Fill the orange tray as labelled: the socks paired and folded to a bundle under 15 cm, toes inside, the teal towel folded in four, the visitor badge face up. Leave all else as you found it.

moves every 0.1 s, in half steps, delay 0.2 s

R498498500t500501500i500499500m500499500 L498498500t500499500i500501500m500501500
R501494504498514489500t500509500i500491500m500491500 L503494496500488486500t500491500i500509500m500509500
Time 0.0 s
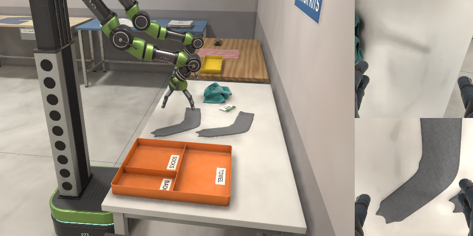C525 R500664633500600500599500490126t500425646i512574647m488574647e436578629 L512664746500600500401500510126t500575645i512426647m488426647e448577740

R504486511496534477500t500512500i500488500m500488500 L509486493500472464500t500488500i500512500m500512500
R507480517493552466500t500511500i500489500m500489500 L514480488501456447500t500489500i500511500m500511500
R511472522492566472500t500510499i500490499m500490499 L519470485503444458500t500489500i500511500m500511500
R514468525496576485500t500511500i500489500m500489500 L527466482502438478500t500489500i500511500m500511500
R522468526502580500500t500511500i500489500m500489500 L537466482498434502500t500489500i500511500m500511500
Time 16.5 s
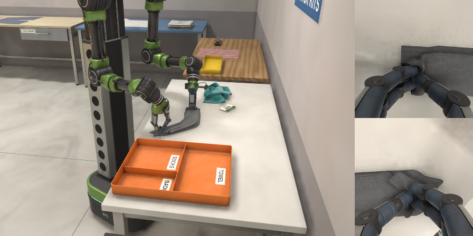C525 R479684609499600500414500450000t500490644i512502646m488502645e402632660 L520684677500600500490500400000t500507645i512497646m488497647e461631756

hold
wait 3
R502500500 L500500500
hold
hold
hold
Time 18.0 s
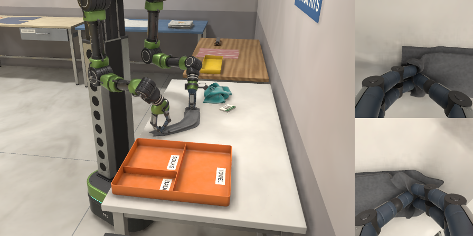C525 R479684609499600500414500450002t500489643i512507645m488508645e402632660 L520684678500600500490500400000t500509644i512493646m488493646e460631756

R500464502 L500466502t500504500i500494500
R502444502500498500500t500499500i500501500 L504440503t500499500i500500501m500501500
R509434506500494500500 L514426512t500494499i500505499m500506499
R518444511500486500500 L528422527t500497500i500503500m500502500
R535464522500478500500 L553428547500498500500t500494499i500505499m500504499
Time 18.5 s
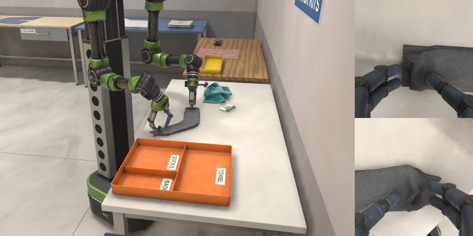C525 R479679609500600499414500450043t500470645i512529646m488529647e401632660 L520679678500600500490500400036t500527645i512474647m488475646e461631755

R550480530500468500500 L575432563t500488497i500509498m500509498
R559494536500464500500 L587436575t500501501i500499501m500499501
R563498537502460500500 L590438580i500497501m500497501
R563500537502460500500 L592438582t500507502
R561498536500462500500 L594440582
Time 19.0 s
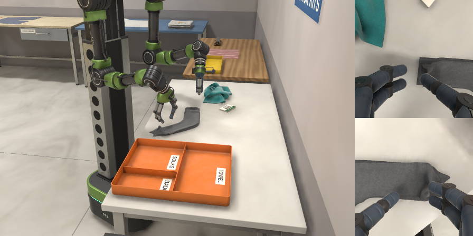C525 R487671614500600499424500435043t500470645i512529646m488529647e407632655 L532663687500600500491500400018t500517644i512482645m488483645e464632750

R555500535500468500500 L596448583503500496500
R550504530500476498500 L596460585501498492500
R540508525500484498500 L597474587502498488500
R533512522 L599486587500498486500
R529514519 L601496588501500484500
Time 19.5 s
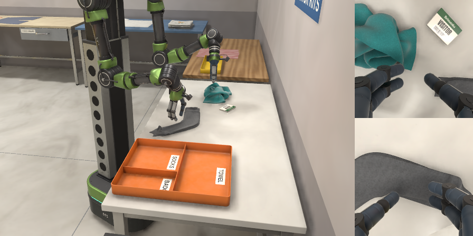C525 R500671621500600499443499418043t500470645i512529646m488529647e417631650 L553651705501600500491500400029t500524646i512477647m488478647e478632744

R529514519 L601498590501500484500
R529516519 L601500590501500484500
R528514517 L596498585499498484500
R518510511 L565498559500498488500
L532498530
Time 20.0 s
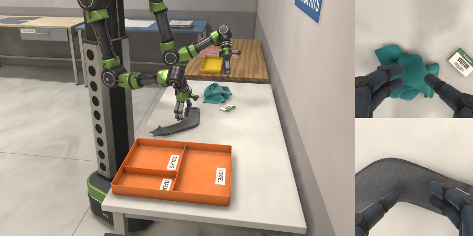C525 R508675626500600499446500416043t500470645i512529646m488529647e421630649 L576650724512599499492500400029t500524646i512477647m488478647e492630745

hold
hold
hold
L498498500
hold
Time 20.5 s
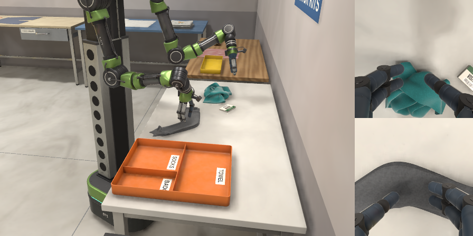C525 R510676627501600499446500416043t500470645i512529646m488529647e423630649 L585650731517599499493500400029t500524646i512477647m488478647e497628747

R498508502
R496526501502500500500
R493540503
R493544503502502502500
R496534501
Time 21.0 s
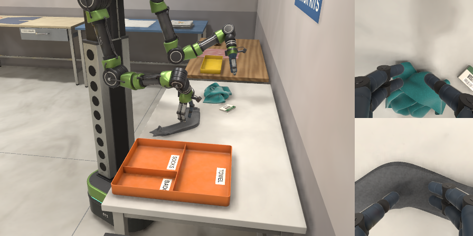C525 R510677627500600500446500416043t500470645i512529646m488529647e423630649 L585650732517599499493500400029t500524646i512477647m488478647e497628747

R498524502
R498516500
R498514500
R496510499
hold
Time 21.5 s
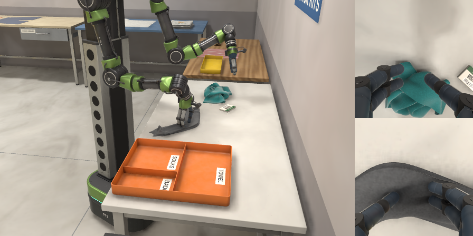C525 R510685627499600500445500416043t500470645i512529646m488529647e422630649 L585650731517599499493500400029t500524646i512477647m488478647e497628747

R498508500t500504500i500497500m500496500
Ri500496500m500495500
hold
R496508501t500504500i500496500m500496500
Rt500504500m500496500
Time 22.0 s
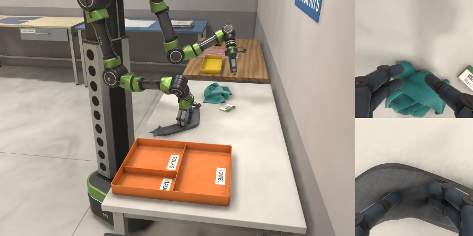C525 R510685627499600500445500416039t500472645i512527646m488527646e423630649 L584650732517599499493500400029t500524646i512477647m488478647e497628747

Ri500496501m500496501
Rt500504501m500496501
Rt500504501i500496501m500496501
Rt500504500i500496500m500495500
Rt500505500i500495500m500495500
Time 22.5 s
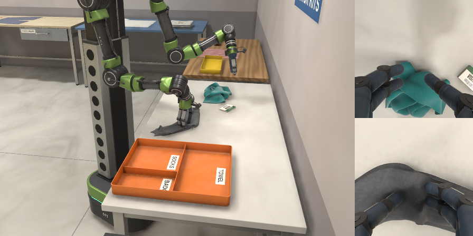C525 R510685627499600500445500416030t500476645i512523646m488523646e422630649 L585650732517599499493500400029t500524646i512477647m488478647e497628747

Rt500505500i500495500m500495500
Rt500505500i500496500m500495500
Rt500505500i500496500m500496500
Rt500505500i500496500m500496500
Rt500504500m500496500
